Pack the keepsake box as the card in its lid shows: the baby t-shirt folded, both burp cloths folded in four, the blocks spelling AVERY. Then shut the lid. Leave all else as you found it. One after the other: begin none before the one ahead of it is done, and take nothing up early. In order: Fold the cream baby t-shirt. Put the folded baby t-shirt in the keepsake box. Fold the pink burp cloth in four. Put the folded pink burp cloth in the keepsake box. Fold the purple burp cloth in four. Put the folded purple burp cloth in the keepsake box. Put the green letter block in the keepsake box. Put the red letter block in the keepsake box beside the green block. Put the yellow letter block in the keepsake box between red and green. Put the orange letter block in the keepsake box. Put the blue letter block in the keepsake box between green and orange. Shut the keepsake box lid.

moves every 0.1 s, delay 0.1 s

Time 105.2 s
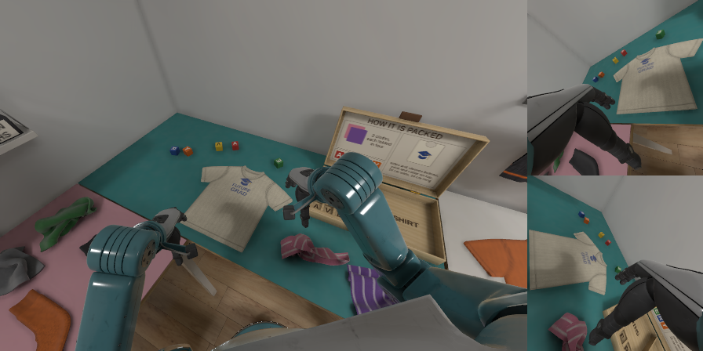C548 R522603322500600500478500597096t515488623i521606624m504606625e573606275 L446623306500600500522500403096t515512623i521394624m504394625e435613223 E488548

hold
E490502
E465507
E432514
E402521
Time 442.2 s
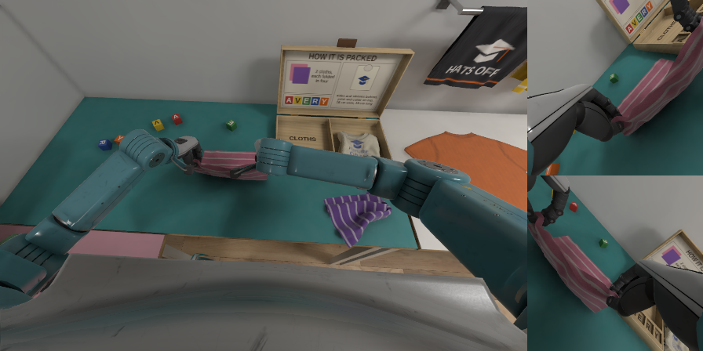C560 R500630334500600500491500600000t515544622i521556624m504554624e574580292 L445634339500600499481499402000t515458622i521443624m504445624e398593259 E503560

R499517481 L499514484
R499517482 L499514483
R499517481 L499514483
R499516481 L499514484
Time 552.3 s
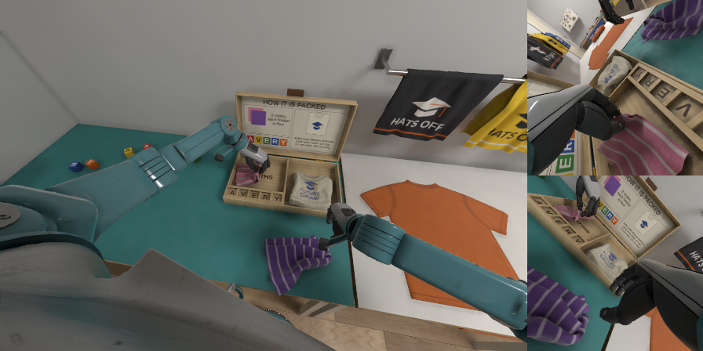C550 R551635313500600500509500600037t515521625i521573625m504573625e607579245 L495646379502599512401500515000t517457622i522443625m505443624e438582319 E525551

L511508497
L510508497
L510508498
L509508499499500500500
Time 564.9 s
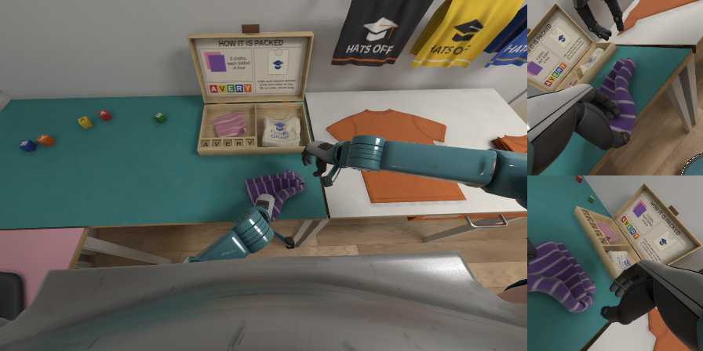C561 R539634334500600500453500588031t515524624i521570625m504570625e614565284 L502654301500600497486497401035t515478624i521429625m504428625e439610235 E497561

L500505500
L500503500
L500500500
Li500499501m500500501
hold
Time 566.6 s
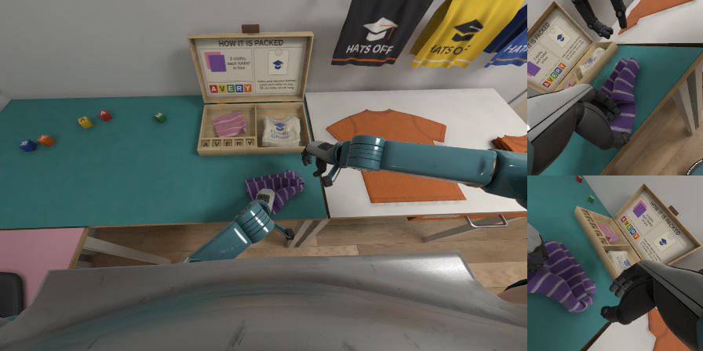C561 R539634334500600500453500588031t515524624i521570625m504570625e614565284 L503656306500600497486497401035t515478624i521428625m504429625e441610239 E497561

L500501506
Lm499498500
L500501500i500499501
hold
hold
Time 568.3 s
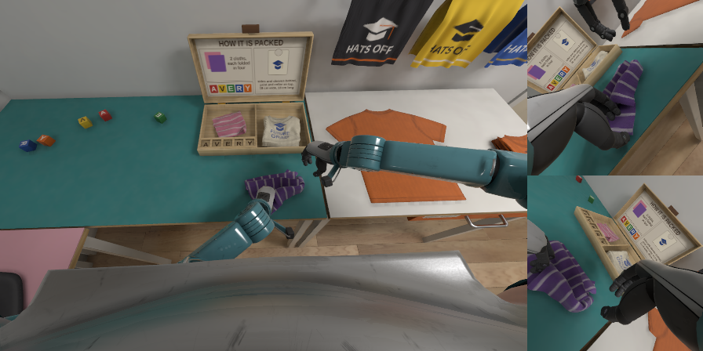C561 R539634334500600500453500588031t515524624i521570625m504570625e614565284 L503656309500600502486502401035t515478624i521428626m504428625e441610239 E497561

L500503498t501491499i499506499m500503500
L499503497t502485497i499510498m500505499
L499502496t502483496i499511497m500506498
L499502497t501486497i500509498m500505499
L499502497i500506499m500504499
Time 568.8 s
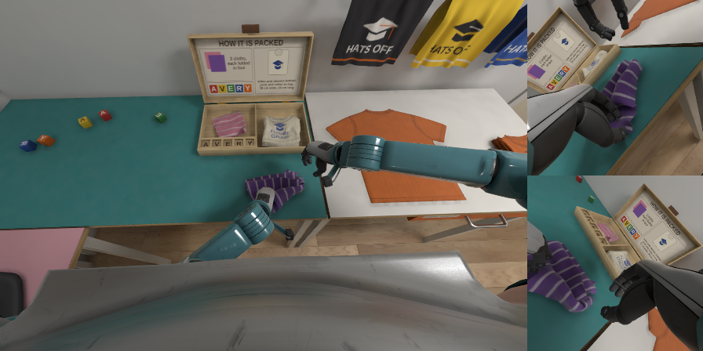C561 R539634334500600500453500588031t515524624i521570625m504570625e614565284 L503656308500600502486502401016t516466622i521437624m504433624e441610238 E497561

L499501497t500495499m500503500
L500502497t500496499i500504499m500504500
L500502497t500496499i500504499m500504500
L499502496
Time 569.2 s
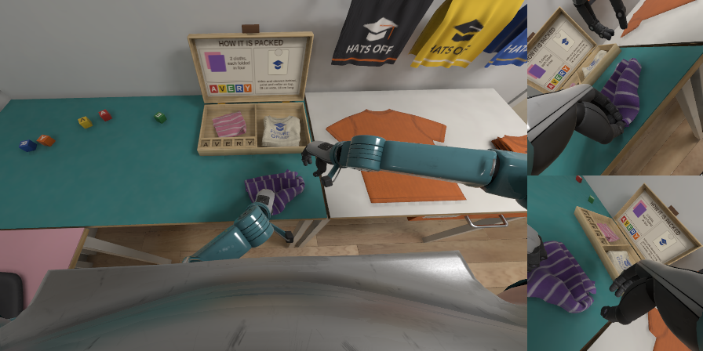C561 R539634334500600500453500588031t515524624i521570625m504570625e614565284 L503657307500600502486502401003t516458620i521443623m504437623e440610237 E497561

L499502496t500497499i500503499m500502500
L499502497t500496499i500504499m500502500
L500502497
L500502497i500503500m500502500
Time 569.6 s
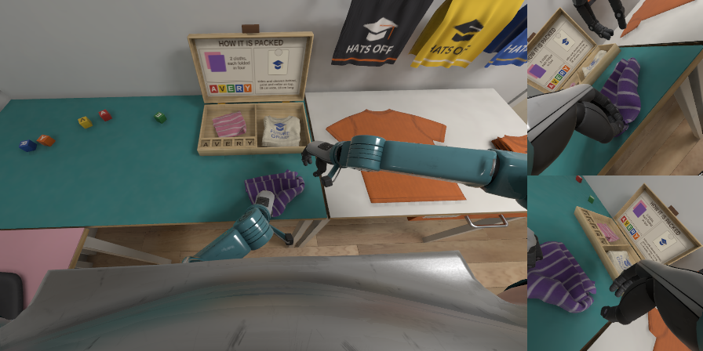C561 R539634334500600500453500588031t515524624i521570625m504570625e614565284 L502657305500600502486502401000t516456620i521445622m504441623e440610236 E497561

Lt501497500i500503500
L500503499t501496499m500502500
Lt501495499i500504499
L500503499t501494498i500505499m500502500
hold
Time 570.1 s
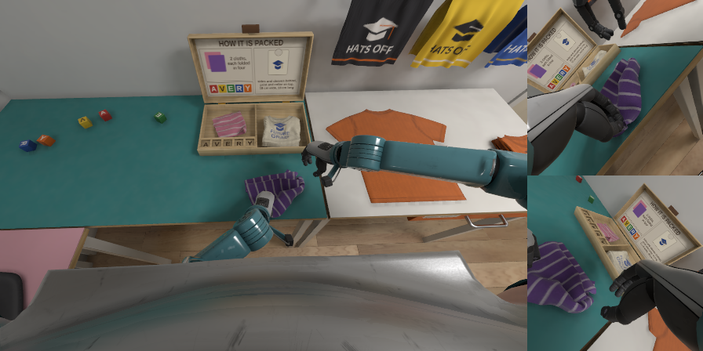C561 R539634334500600500453500588031t515524624i521570625m504570625e614565284 L502657305500600503486503401000t515456621i521447623m504444623e440610236 E497561

Lm500502500
Lt502494498i499505498
Lt502493498
Lm500501500
L500502499i500506498
L499499499m500501500
L500497499500501500500t502493497
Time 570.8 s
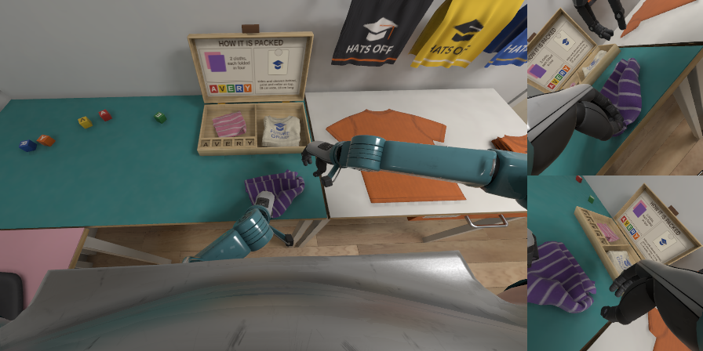C561 R539634334500600500453500588031t515524624i521570625m504570625e614565284 L502656305500600502486502401000t515455621i521447623m504446623e440610236 E497561

L500495500m500502500
L500493501i499507498
L499491503
L499490503
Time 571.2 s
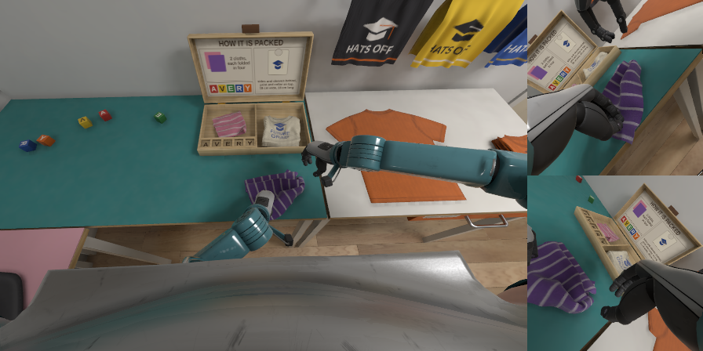C561 R539634334500600500453500588031t515524624i521570625m504570625e614565284 L502654305500600503485503401000t514455621i521447624m504447623e439610236 E497561

L499492503t501504503i500501501m500502502
Li500501501
Li500502501m500503501
L500500500t501504501i500499500m500496500
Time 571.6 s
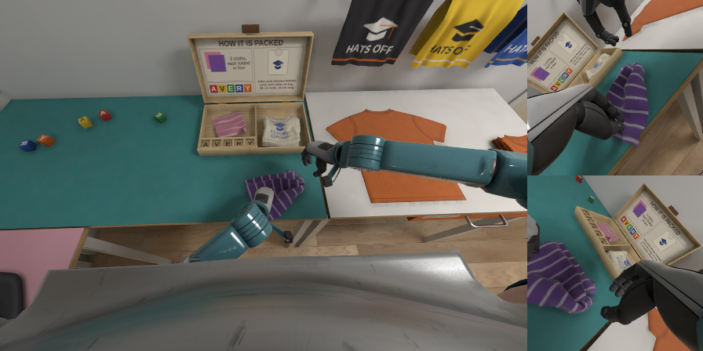C561 R539634334500600500453500588031t515524624i521570625m504570625e614565284 L502652306500600503485503401000t515458624i521447625m504448625e439610237 E497561

L501498498499500500500t501509501i500491500m500490500
L501497495497499500500t500502500i500497500m500497500
L500498491496499500500t500505500i500494500m500495500
L498500490496500500500t500501500i500499500m500499500
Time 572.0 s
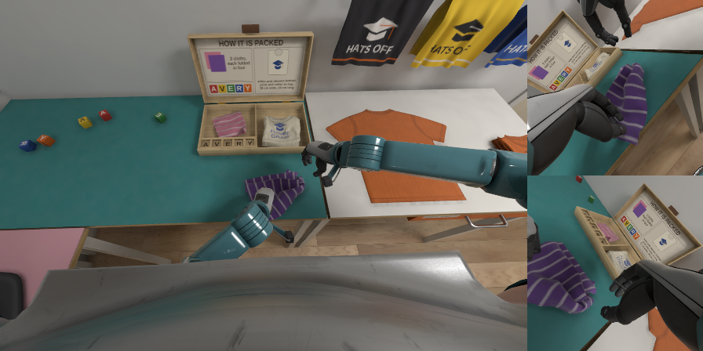C561 R539634334500600500453500588031t515524624i521570625m504570625e614565284 L502651304500600500486500401007t515464624i521442626m504443625e440610236 E497561

L498504491497500501500t500507500i500493500m500493500
L498508493t500512500i500488500m500488500
L500507496t500514500i500487500m500487500
L500505499
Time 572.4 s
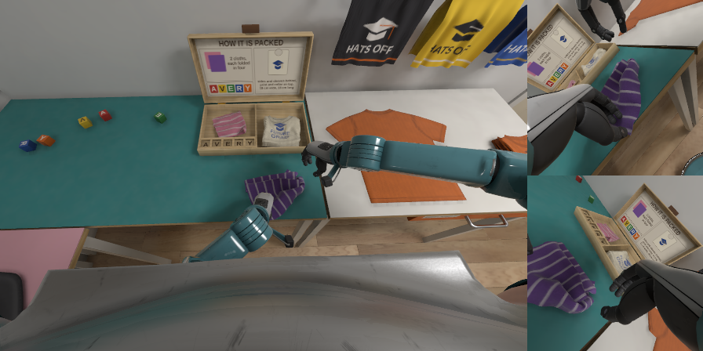C561 R539634334500600500453500588031t515524624i521570625m504570625e614565284 L501653301499600496486496401023t515472624i521434625m504434625e440610234 E497561

hold
hold
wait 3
L500501501
L500503502
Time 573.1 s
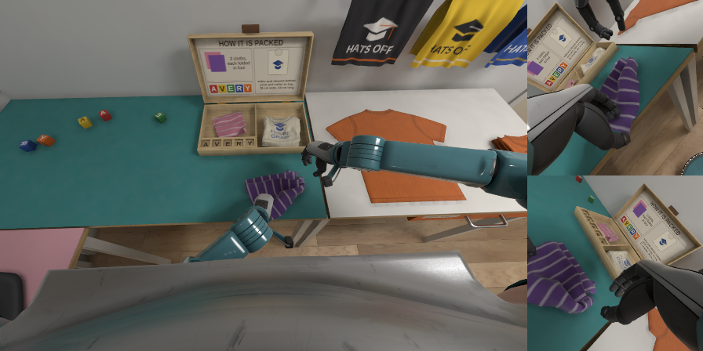C561 R539634334500600500453500588031t515524624i521570625m504570625e614565284 L501654301499600496486496401037t515480624i521427625m504427625e440610234 E497561

L500505502
L500505502
L500505501
L500504500
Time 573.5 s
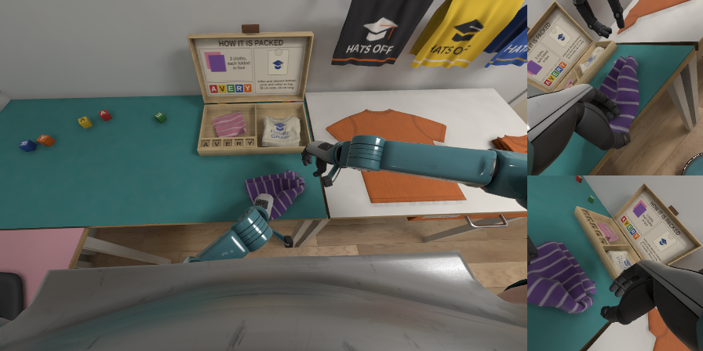C561 R539634334500600500453500588031t515524624i521570625m504570625e614565284 L501655301499600496486496401037t515480624i521427625m504427625e440610234 E497561

L500503500
L500500500i500499500m500499500
Li500498500
hold
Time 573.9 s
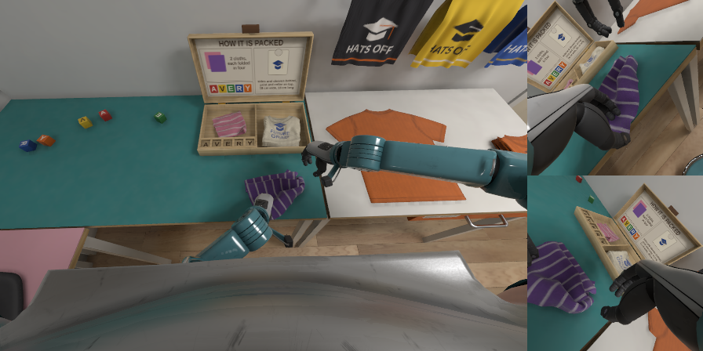C561 R539634334500600500453500588031t515524624i521570625m504570625e614565284 L501656302499600497486497401037t515480624i521428625m504427625e440610235 E497561

Li500499500
hold
hold
L500500501
L500501504
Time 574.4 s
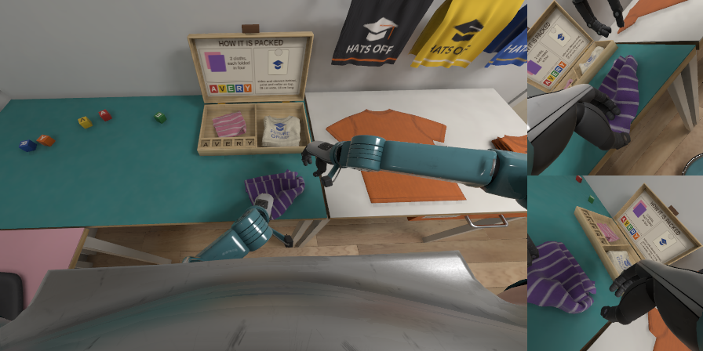C561 R539634334500600500453500588031t515524624i521570625m504570625e614565284 L501656302499600496486496401038t515480624i521427625m504427625e440610235 E497561

L500501508
L500501510
L501501510
L501501509
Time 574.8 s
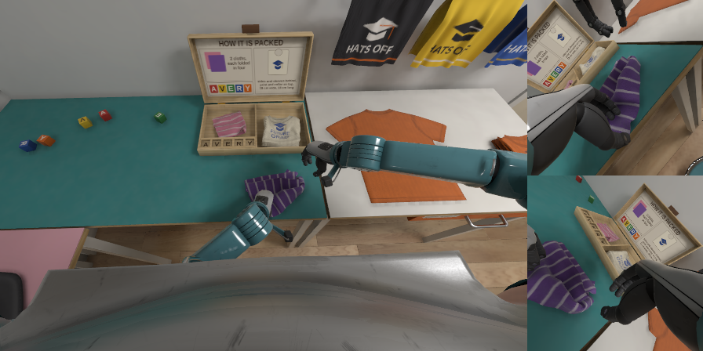C561 R539634334500600500453500588031t515524624i521570625m504570625e614565284 L502656305499600497486497401038t515480624i521427625m504427625e441610237 E497561

L500501509
L500501509
L501501508
L501501505m500500501
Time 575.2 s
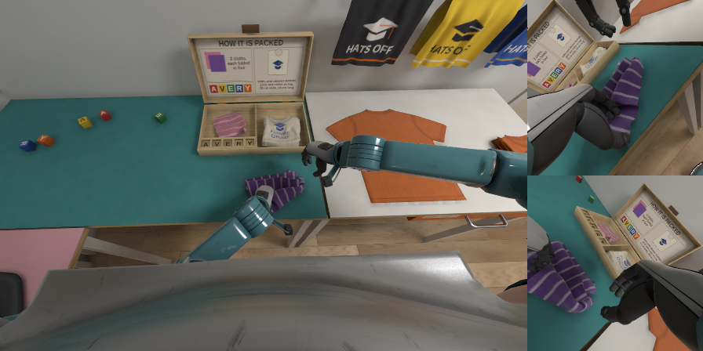C561 R539634334500600500453500588031t515524624i521570625m504570625e614565284 L502656309499600497486497401038t515480624i521427625m504427625e442610239 E497561

Li500499501
hold
hold
L499502499501500500500
L499502498506500499500
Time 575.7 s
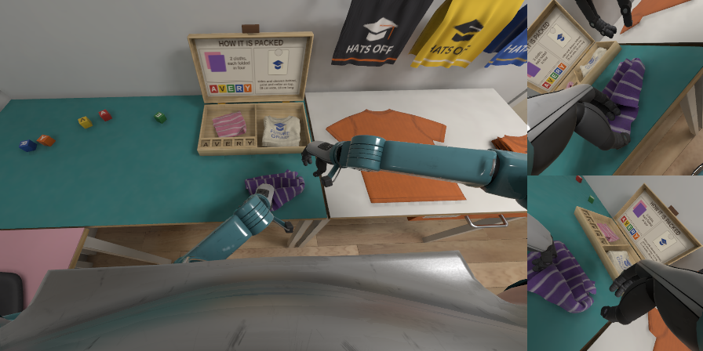C561 R539634334500600500453500588031t515524624i521570625m504570625e614565284 L502656310499600497486497401037t515480624i521428626m504428626e442610240 E497561

L499502498508500499500i499498500m499499500
L500502498505500499500
L500503500i500500499m500499500
L500503500501500500500
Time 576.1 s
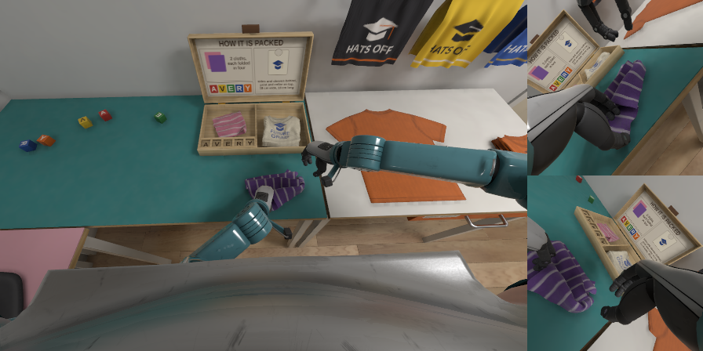C561 R539634334500600500453500588031t515524624i521570625m504570625e614565284 L502656310501600505486505401039t514480624i520426626m503427626e440610238 E497561

Lt501499500i501501500m501501500
L499503498t501492499i500505500m500503499
L499503497501500500500t502486498i500509499m500505499
L499503497t502482496i500511497m500506498
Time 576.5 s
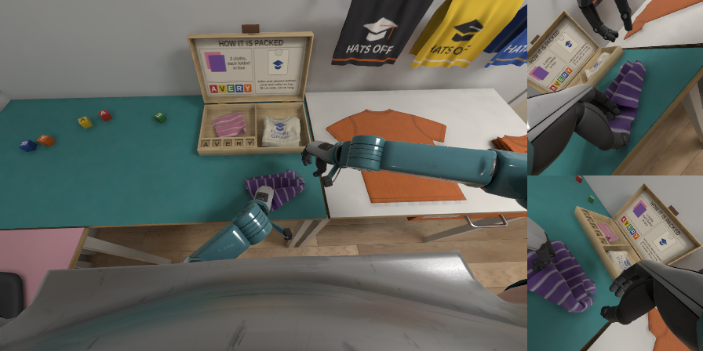C561 R539634334500600500453500588031t515524624i521570625m504570625e614565284 L502656309501600505486505401035t514478624i521429625m504428625e440610237 E497561

L499502497t502484497i500509498m500506499
L499501497502500500500i500507499m500506499
L500501497t500494499
L500501497t500495499i500505499m500505499
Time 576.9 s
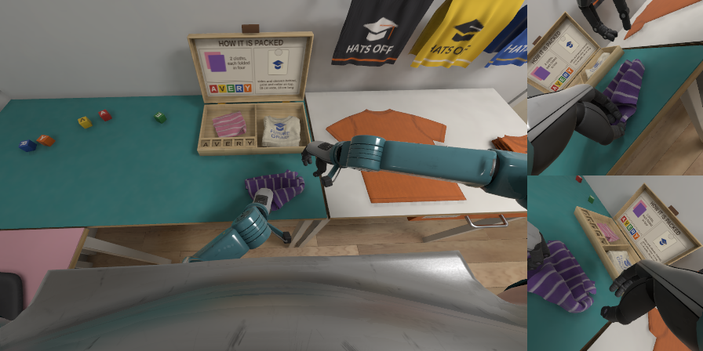C561 R539634334500600500453500588031t515524624i521570625m504570625e614565284 L502656308501600507486507401008t517461621i521440623m504436624e440610236 E497561

L500501497502500499500t500495499i500504499m500504500
L500502497t500496499i500504499m500504500
L499502497502500500500t500496499i499504499m500503500
L499503497502500500500t500496499i499505499m500503500
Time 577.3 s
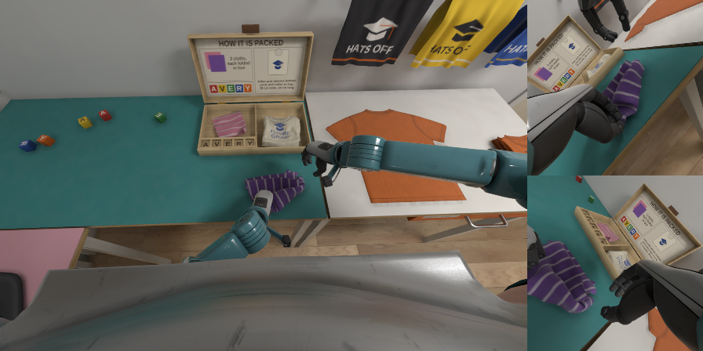C561 R539634334500600500453500588031t515524624i521570625m504570625e614565284 L502657307502600510486510401001t516458621i521443623m504440623e439610234 E497561

L499503497502500500500m500503500
L499503496503500500500t501495499i500506499
L499504496503500500500i500507498m500503499
L499504497t501494498
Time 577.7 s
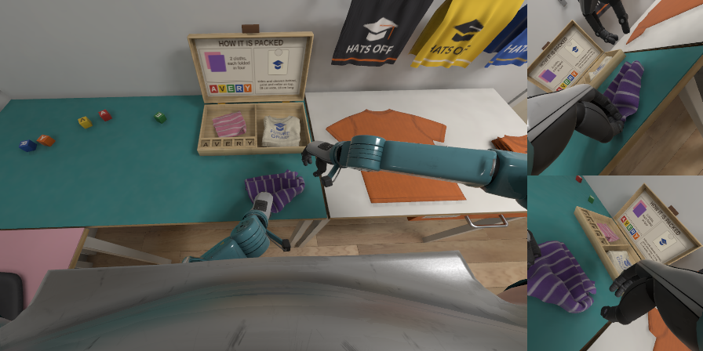C561 R539634334500600500453500588031t515524624i521570625m504570625e614565284 L502657306502599514486514402000t516456621i521443624m504443624e438610232 E497561

L499504497500500500500m500503499
Li500508498
hold
hold
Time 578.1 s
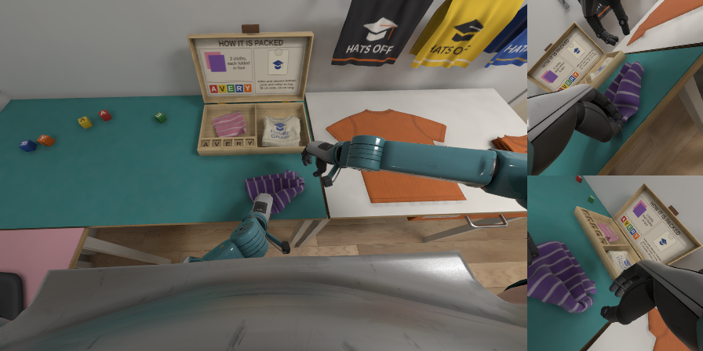C561 R539634334500600500453500588031t515524624i521570625m504570625e614565284 L502657306503599516486516402000t515455620i521445624m504444623e437610231 E497561

Lt501496499m500502500
Lt501495499i499505498
Li499506498m500502500
Lt501494498m500503499
hold
L499503499i500507498
L499501499
L499498500498500501500
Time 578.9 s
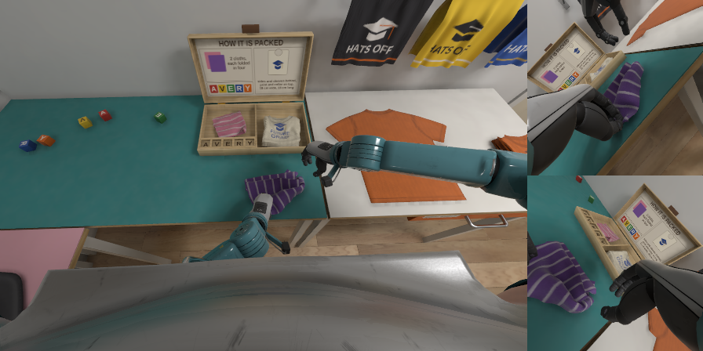C561 R539634334500600500453500588031t515524624i521570625m504570625e614565284 L502657305503599516486516402000t515454621i521446624m504445624e437610231 E497561

L499496500i499507497m501503499
L500494501t502493498
L499492502499500501500
L499490503498500501500
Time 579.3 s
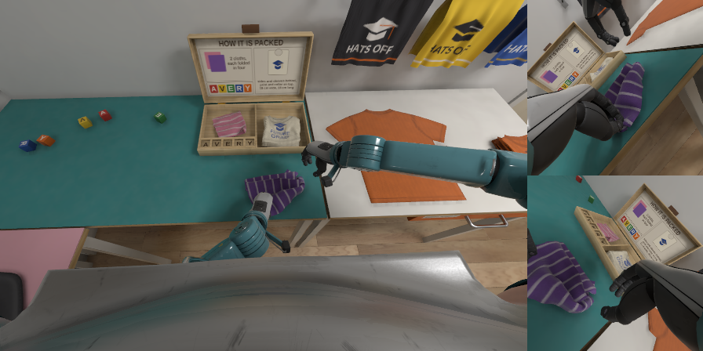C561 R539634334500600500453500588031t515524624i521570625m504570625e614565284 L501655305502599514486514402000t515455621i521447624m504446624e437610231 E497561

L499490503498500500500i499508497m500503499
L499490504498500500500
L499491504m500504499
L499491503499500500500t502492497
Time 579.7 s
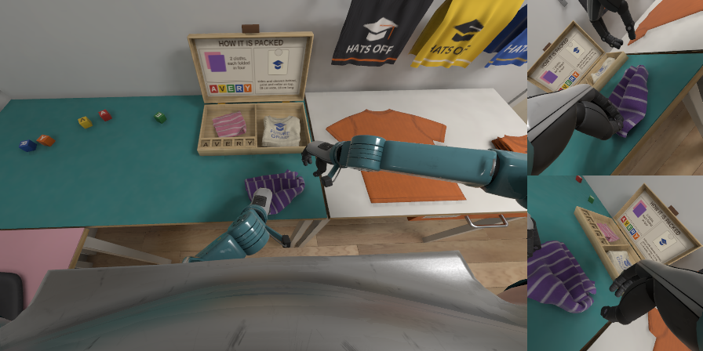C561 R539634334500600500453500588031t515524624i521570625m504570625e614565284 L501650307501599511485511402000t515455622i520446624m504446624e438610233 E497561

hold
hold
Lt502492497i500509497
hold
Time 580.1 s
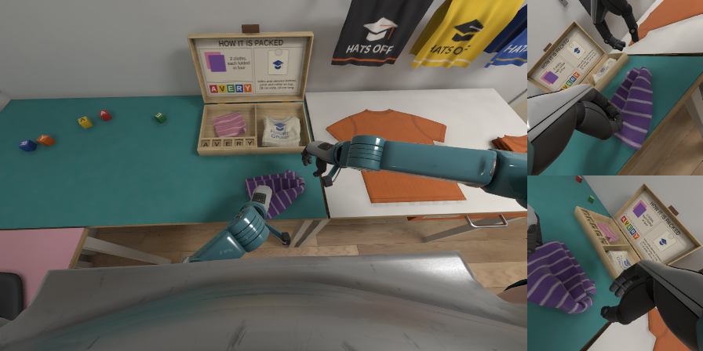C561 R539634334500600500453500588031t515524624i521570625m504570625e614565284 L501649307501599510486510402000t515454621i520446624m504448624e438610234 E497561

Lt500510503i501496501m500494502
L499500501498499500500t500515503i500491501m500489502
L498501502497499500500t500509503i500496501m500495502
L498503502497500500500t500509501i500493500m500494500
L499505501497500500500t500502500i500499500m500500499
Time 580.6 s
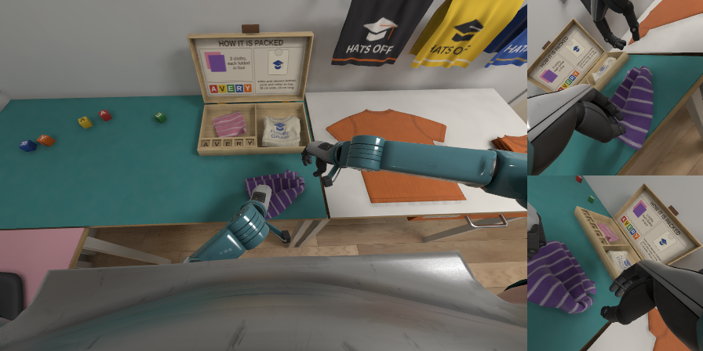C561 R539634334500600500453500588031t515524624i521570625m504570625e614565284 L500649308501600508486508401010t515465624i521441626m504440626e439610234 E497561

L499507500497500501500t501507500i500494500m500494500
L500507500t501511500i500490500m500489500
L500506500499500500500t500515500i500486500m500485500
L500504500
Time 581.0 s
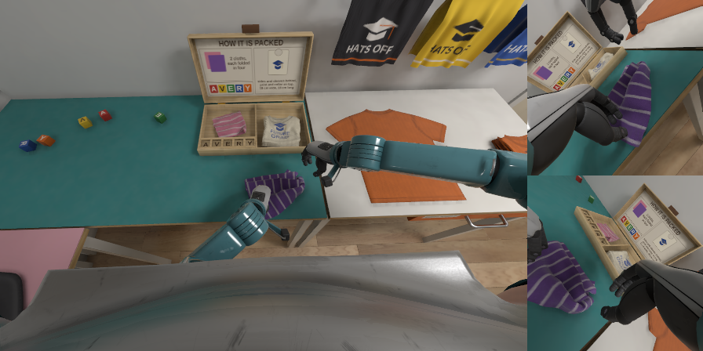C561 R539634334500600500453500588031t515524624i521570625m504570625e614565284 L500652308500600504486504401021t515471624i521435626m504435625e439610235 E497561

L500503500
hold
hold
hold
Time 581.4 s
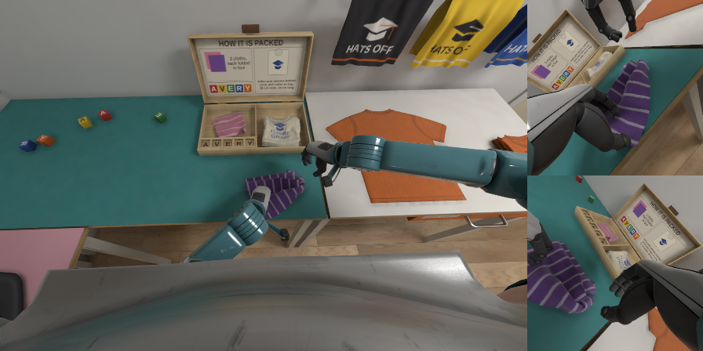C561 R539634334500600500453500588031t515524624i521570625m504570625e614565284 L500653308501600503486503401044t515483624i521424626m504424625e439610235 E497561

hold
L500501500
L500503500
L500505500
L500505500
L500505500
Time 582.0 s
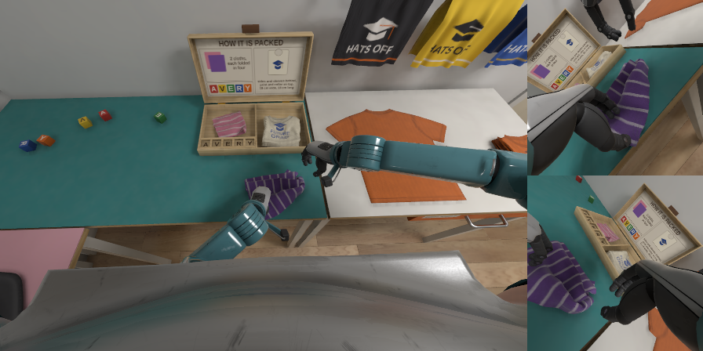C561 R539634334500600500453500588031t515524624i521570625m504570625e614565284 L500654308501600503486503401044t515483624i521424626m504424625e439610235 E497561

L500505500
L500504500
L500503500
L500503500t501500500
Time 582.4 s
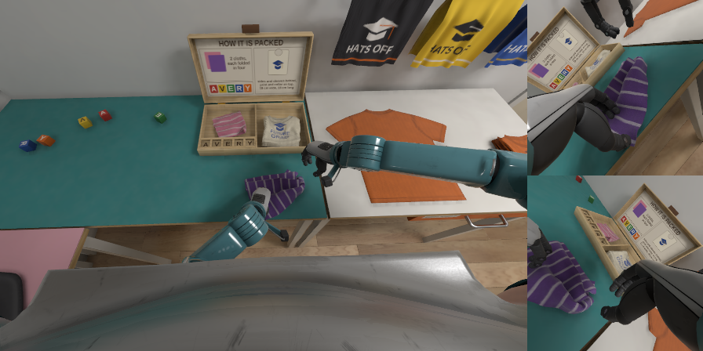C561 R539634334500600500453500588031t515524624i521570625m504570625e614565284 L500656308501600503486504401044t514483624i521424626m504424625e439610235 E497561

L500500500
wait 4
Lt501499500
L500501500
L500502500
L500502500499500500500
L500503500t501499501
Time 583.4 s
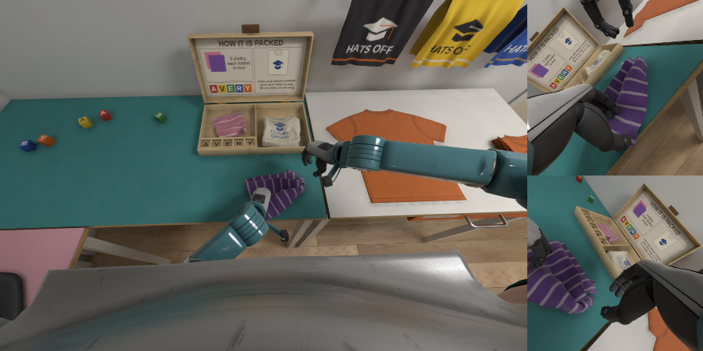C561 R539634334500600500453500588031t515524624i521570625m504570625e614565284 L500656308501600503486503401044t515483624i521424626m504424625e439610235 E497561

Lt501500501
hold
L500503501t501498500i500502500
L500503502t501491499i500506499m500503500
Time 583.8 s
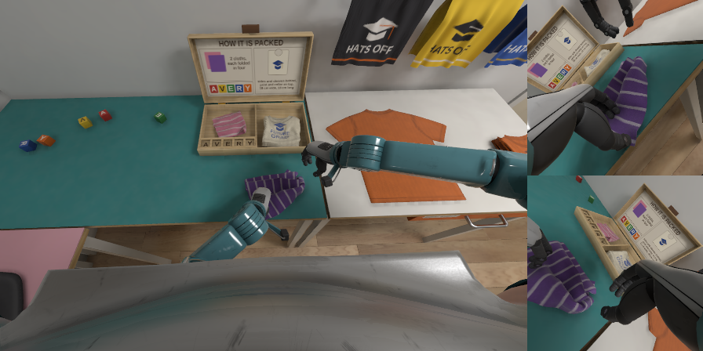C561 R539634334500600500453500588031t515524624i521570625m504570625e614565284 L500656308501600502486502401044t515482625i521424626m504424625e440610235 E497561

L500503502t501484497i499510498m500505499
L499503503501500500500t502481496i499511498m500506499
L499503503t501485497i499509499m500506499
L500502503t501491498i500507499m500506499
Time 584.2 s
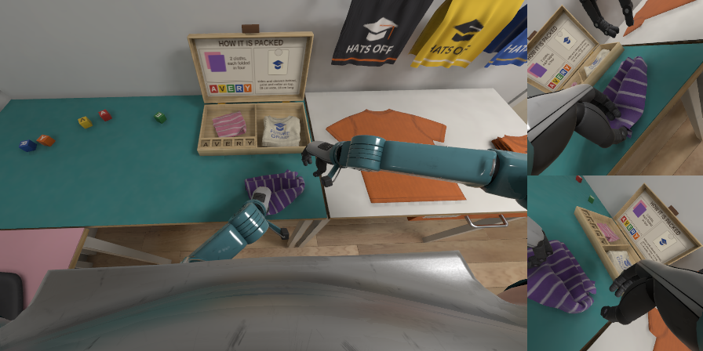C561 R539634334500600500453500588031t515524624i521570625m504570625e614565284 L500656309501600503486503401020t516467622i521435624m504429624e440610236 E497561

L501501503501500500500t500494499i500506499m500505500
L500502503t500495499i500505499m500505500
L500502503t500495499i500504499m500504500
L500503502t500496499i500504500m500504500
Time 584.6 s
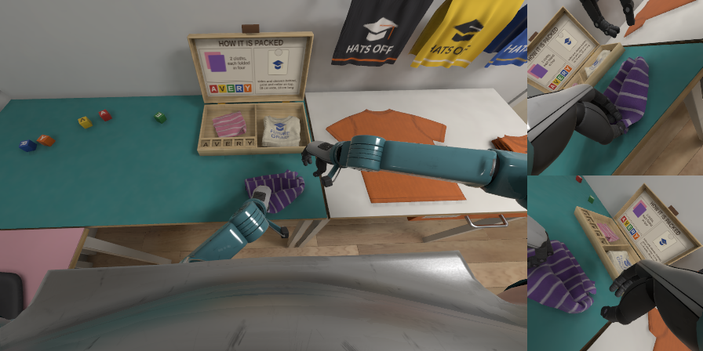C561 R539634334500600500453500588031t515524624i521570625m504570625e614565284 L500657310501600504486504401006t516459620i520442623m504435623e440610237 E497561

L500503502501500500500t500496499m500503500
L500503502i500503499m500503500
L500503502501500500500t500495499i500504499m500503500
L500503503t500494499
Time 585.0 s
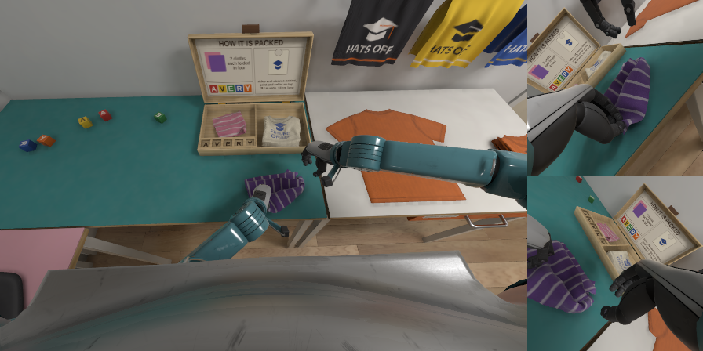C561 R539634334500600500453500588031t515524624i521570625m504570625e614565284 L500657311501600505486505401002t516458621i521444623m504439623e440610237 E497561

L500503503501500500500m500502500
L499504502502500500500t500494498i500506499m500502500
L499504502t501493498m500502500
L499503501m500502500
